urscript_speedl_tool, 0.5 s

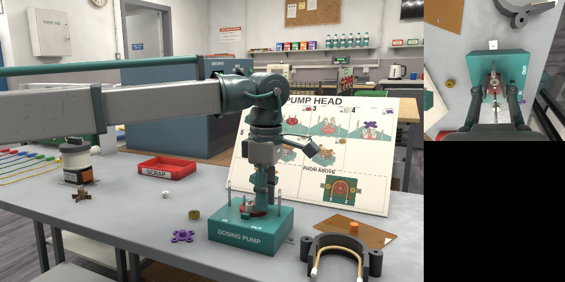R 104 281 652, 0 100 -1, -49 0 -87, 26. Base. Camera 1241, -1 23 97, 100 3 0

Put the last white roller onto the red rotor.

speedl(in_tool([-0.032, -0.007, -0.060, 0.00, 0.00, 0.00]), a=5)
rq_move(191)
set_base([0.000, 0.000, 0.000])
